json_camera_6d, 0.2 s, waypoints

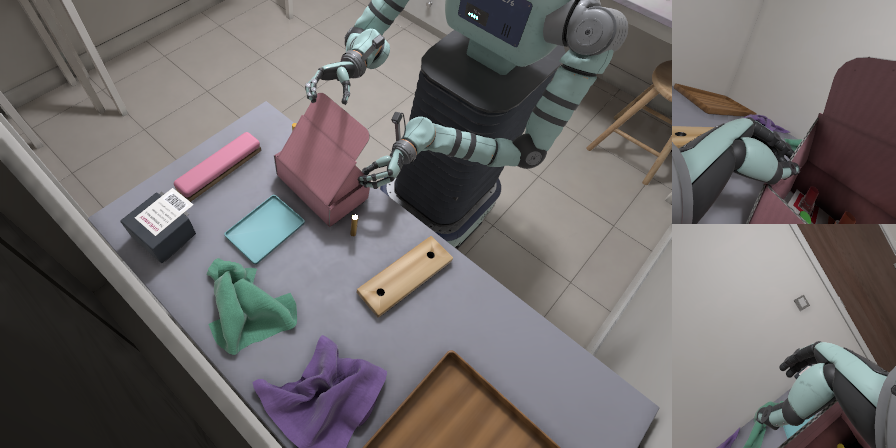R -15 -281 1002, -4 91 -41, -99 -10 -14, 55, tips 13 6 104, 18 73 106, 3 73 105. L 64 -114 1098, -95 30 9, -17 -73 66, 2, tips 13 -32 105, 19 -48 106, 4 -45 106. Base. Camera 988, 3 -51 -86
{"right": {"position": [-0.015, -0.281, 1.002], "rotation": [0.167, -0.395, -0.903, -0.985, -0.104, -0.137], "gripper": 0.055, "thumb": [0.013, 0.006, 0.104], "index": [0.018, 0.073, 0.106], "middle": [0.003, 0.073, 0.105]}, "left": {"position": [0.064, -0.114, 1.098], "rotation": [-0.263, -0.608, -0.749, -0.170, -0.735, 0.656], "gripper": 0.002, "thumb": [0.013, -0.032, 0.105], "index": [0.019, -0.048, 0.106], "middle": [0.004, -0.045, 0.106]}, "base": [0.000, 0.000, 0.000]}

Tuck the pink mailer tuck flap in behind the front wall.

{"right": {"position": [0.005, -0.228, 0.989], "rotation": [0.167, -0.405, -0.899, -0.986, -0.089, -0.143], "gripper": 0.061, "thumb": [0.013, 0.002, 0.104], "index": [0.018, 0.075, 0.106], "middle": [0.003, 0.076, 0.105]}, "left": {"position": [0.064, -0.114, 1.098], "rotation": [-0.261, -0.608, -0.749, -0.163, -0.737, 0.656], "gripper": 0.000, "thumb": [0.014, -0.045, 0.100], "index": [0.017, -0.036, 0.101], "middle": [0.004, -0.043, 0.105]}, "base": [-0.001, -0.001, 0.001]}
